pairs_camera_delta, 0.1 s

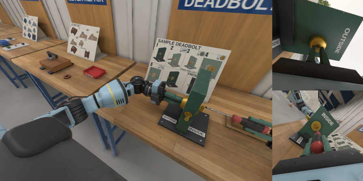R 408 121 403, -86 -35 37, 29 -93 -20, 29. L 182 45 486, 85 35 -40, 0 -76 -65, 15. Base. Camera 492, 0 -76 -65

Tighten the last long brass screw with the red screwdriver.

R: position x=+0 y=+0 z=+0 rotation rx=+2.2 ry=+0.6 rz=-0.8 grip=-29 | L: position x=+0 y=+0 z=+0 | base forward=+0 left=+0 turn_left=+0.0
